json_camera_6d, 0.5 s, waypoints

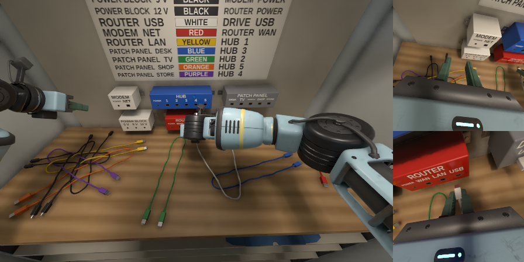R -5 10 631, -1 9 100, 100 1 1, 15. L -394 -79 466, 5 -1 100, 100 7 -5, 34. Base. Head 0 40. Camera 481, 0 -76 -64
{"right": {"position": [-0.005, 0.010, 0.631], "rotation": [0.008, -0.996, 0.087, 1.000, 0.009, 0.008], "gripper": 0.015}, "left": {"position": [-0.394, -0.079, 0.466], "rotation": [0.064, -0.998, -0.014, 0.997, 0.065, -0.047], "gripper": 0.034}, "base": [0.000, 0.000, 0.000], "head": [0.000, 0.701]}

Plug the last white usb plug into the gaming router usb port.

{"right": {"position": [-0.002, 0.005, 0.634], "rotation": [0.008, -0.996, 0.088, 1.000, 0.008, 0.008], "gripper": 0.000}, "left": {"position": [-0.394, -0.078, 0.466], "rotation": [0.064, -0.998, -0.014, 0.997, 0.065, -0.048], "gripper": 0.034}, "base": [0.000, 0.000, 0.000], "head": [0.000, 0.700]}
